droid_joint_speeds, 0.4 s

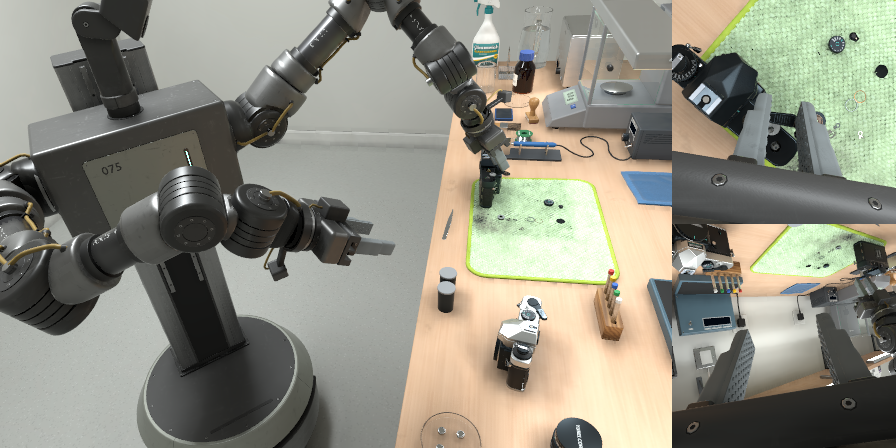R joints 92 -6 -64 68 -57 6 77, 549 248 249, 3 86 -51, -100 3 -1, 52. L joints -10 133 -32 109 -40 -2 9, 342 734 116, 12 48 -87, 97 -24 0, 22. Torso joints 554. Camera 1049 -57 704, -73 35 -59, 50 86 -10

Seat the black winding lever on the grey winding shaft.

[0.00, 0.00, 0.00, 0.01, 0.00, 0.00, 0.00, 0.52, 0.10, 0.02, -0.08, 0.15, -0.01, -0.07, 0.03, 0.85, 0.000]
